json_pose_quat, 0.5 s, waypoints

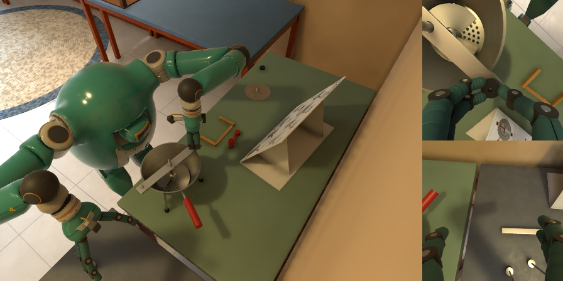R 497 -335 248, 51 11 -85, 21 -98 0, 126, tips 0 -75 146, 12 74 147, -12 74 147. L 388 88 170, 1 -1 -100, -62 79 -1, 15, tips 0 16 144, 12 -18 146, -12 -16 145. Base. Camera 850 -354 967, -41 47 -78, 77 64 -2
{"right": {"position": [0.497, -0.335, 0.248], "rotation": [0.026, -0.957, -0.103, -0.270], "gripper": 0.126, "thumb": [0.000, -0.075, 0.146], "index": [0.012, 0.074, 0.147], "middle": [-0.012, 0.074, 0.147]}, "left": {"position": [0.388, 0.088, 0.170], "rotation": [0.004, -0.327, 0.945, -0.006], "gripper": 0.015, "thumb": [0.000, 0.016, 0.144], "index": [0.012, -0.018, 0.146], "middle": [-0.012, -0.016, 0.145]}, "base": [0.000, 0.000, 0.000]}

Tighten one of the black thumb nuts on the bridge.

{"right": {"position": [0.510, -0.298, 0.234], "rotation": [0.082, -0.979, -0.040, -0.184], "gripper": 0.105, "thumb": [0.000, -0.061, 0.146], "index": [0.012, 0.060, 0.147], "middle": [-0.012, 0.060, 0.147]}, "left": {"position": [0.387, 0.088, 0.170], "rotation": [0.004, -0.323, 0.946, -0.005], "gripper": 0.018, "thumb": [0.000, 0.018, 0.144], "index": [0.012, -0.019, 0.146], "middle": [-0.012, -0.017, 0.145]}}
